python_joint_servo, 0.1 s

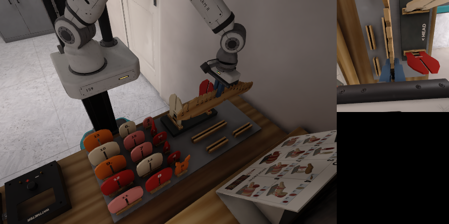R joints -39 39 94 0 47 130, 508 364 1002, 0 0 -100, -100 1 0, 6. Torso joints 591. Base. Camera 853 -107 1495, -55 38 -74, 55 84 3
arm.servo_j([-0.681, 0.674, 1.645, 0.003, 0.819, 2.263])
arm.gripper.move(0.006)
torso.move(0.591)
base.move(0.000, 0.000, 0.000)

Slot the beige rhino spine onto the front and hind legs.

arm.servo_j([-0.720, 0.573, 1.710, 0.004, 0.859, 2.302])
arm.gripper.move(0.001)
